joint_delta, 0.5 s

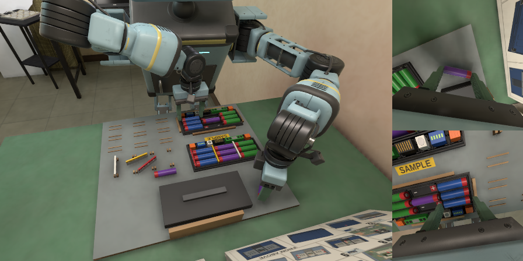R joints 151 7 -109 126 -73 62 103, 305 4 46, 0 0 -100, 12 -99 0, 69. L joints 122 27 -88 75 90 -93 -69, 613 168 45, 0 0 -100, 89 -45 0, 64. Torso joints 343. Base. Camera 879 -70 546, -70 12 -71, 14 99 3

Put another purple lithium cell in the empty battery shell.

R485651495459514583185509 L528553515703534476498498 T501 B500500500
